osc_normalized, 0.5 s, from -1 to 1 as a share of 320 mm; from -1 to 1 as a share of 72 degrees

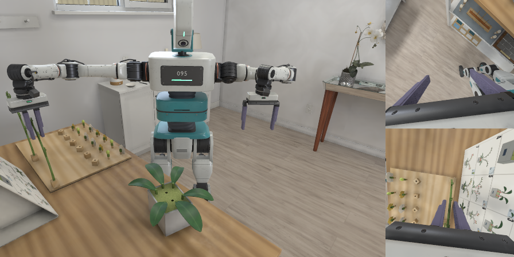R 395 -598 230, 2 1 -100, 68 -73 0, 23. L 279 360 217, 0 0 -100, 0 -100 0, 128. Base. Camera 1334 5 713, -90 4 -43, 3 100 2

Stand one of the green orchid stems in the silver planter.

[0.000, 0.000, 0.048, 0.000, 0.000, 0.000, 1.00, 0.000, 0.000, 0.000, 0.000, 0.000, 0.000, -1.00, 0.000, 0.000, 0.000]
